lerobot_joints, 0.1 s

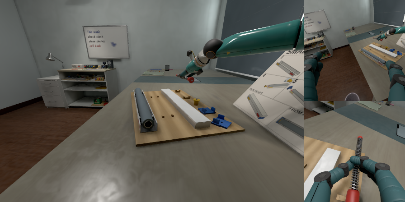R joints 54 79 -36 85 -138 38 -56, 686 -516 126, 80 -18 -57, -5 -97 24, 0, tips 0 -8 144, 12 -1 142, -12 16 147. L joints 26 73 54 135 -73 68 -95, 389 255 453, 69 -68 -27, -73 -64 -25, 126, tips 0 75 145, 12 -74 147, -12 -74 147. Torso joints 413. Base. Head -28 21. Camera 182 -43 232, 83 -43 -36, -46 -89 0
{"right_j1.pos": 53.9, "right_j2.pos": 79.1, "right_j3.pos": -35.7, "right_j4.pos": 84.5, "right_j5.pos": -138.0, "right_j6.pos": 38.3, "right_j7.pos": -56.4, "right_grip.pos": 0, "right_thumb_x.pos": 0.0, "right_thumb_y.pos": -7.9, "right_thumb_z.pos": 144.3, "right_index_x.pos": 11.5, "right_index_y.pos": -0.6, "right_index_z.pos": 142.2, "right_middle_x.pos": -11.5, "right_middle_y.pos": 16.0, "right_middle_z.pos": 146.9, "left_j1.pos": 26.3, "left_j2.pos": 73.0, "left_j3.pos": 54.0, "left_j4.pos": 135.2, "left_j5.pos": -72.9, "left_j6.pos": 68.1, "left_j7.pos": -94.6, "left_grip.pos": 100, "left_thumb_x.pos": 0.0, "left_thumb_y.pos": 75.1, "left_thumb_z.pos": 145.4, "left_index_x.pos": 11.5, "left_index_y.pos": -74.1, "left_index_z.pos": 146.5, "left_middle_x.pos": -11.5, "left_middle_y.pos": -74.1, "left_middle_z.pos": 146.5, "t1.pos": 413.0, "forward.pos": 0.0, "left.pos": 0.0, "turn_left.pos": 0.0, "pan.pos": -27.5, "tilt.pos": 21.2}

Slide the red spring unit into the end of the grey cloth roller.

{"right_j1.pos": 53.8, "right_j2.pos": 79.1, "right_j3.pos": -35.6, "right_j4.pos": 84.8, "right_j5.pos": -138.2, "right_j6.pos": 38.5, "right_j7.pos": -56.2, "right_grip.pos": 0, "right_thumb_x.pos": 0.0, "right_thumb_y.pos": 7.6, "right_thumb_z.pos": 136.1, "right_index_x.pos": 11.5, "right_index_y.pos": -4.5, "right_index_z.pos": 140.1, "right_middle_x.pos": -11.5, "right_middle_y.pos": -5.1, "right_middle_z.pos": 137.9, "left_j1.pos": 26.2, "left_j2.pos": 72.8, "left_j3.pos": 54.2, "left_j4.pos": 135.2, "left_j5.pos": -72.8, "left_j6.pos": 68.3, "left_j7.pos": -94.7, "left_grip.pos": 100, "left_thumb_x.pos": 0.0, "left_thumb_y.pos": 75.2, "left_thumb_z.pos": 145.4, "left_index_x.pos": 11.5, "left_index_y.pos": -74.1, "left_index_z.pos": 146.5, "left_middle_x.pos": -11.5, "left_middle_y.pos": -74.1, "left_middle_z.pos": 146.5, "t1.pos": 413.1, "forward.pos": -0.9, "left.pos": 2.1, "turn_left.pos": -0.2, "pan.pos": -27.4, "tilt.pos": 21.1}
